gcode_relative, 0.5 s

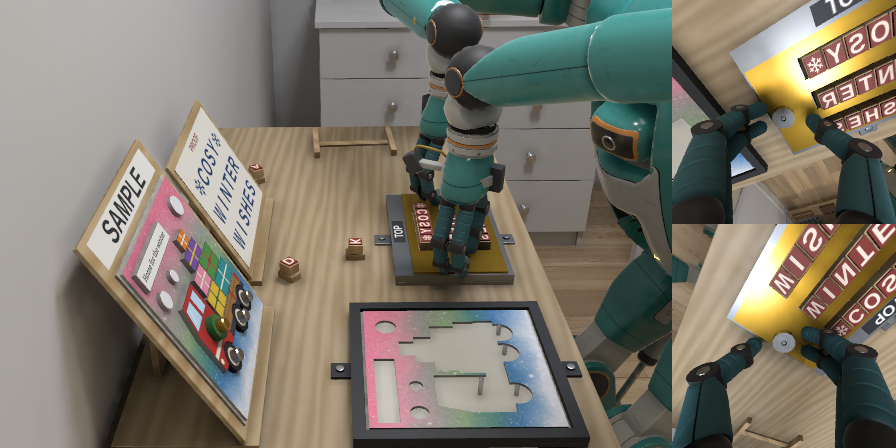R 403 -26 885, 1 0 -100, 88 48 1, 43, tips 0 -34 146, 12 27 146, -12 26 146. L 439 161 885, 0 -1 -100, -66 -76 0, 43, tips 0 33 146, 12 -26 147, -12 -27 146. Base. Camera 759 966 1408, -17 -86 -49, -98 20 -1

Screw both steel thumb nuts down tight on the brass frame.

T1 G91 G1 X-6.8 Y-30.1 Z72.3 A0.0 B0.0 C0.0 S36.9
T1 M100 (thumb) 0.0 4.2 -1.1
T2 G91 G1 X5.5 Y29.8 Z72.3 A-0.1 B0.0 C0.1 S36.2
T2 M100 (thumb) 0.0 -8.5 -1.0
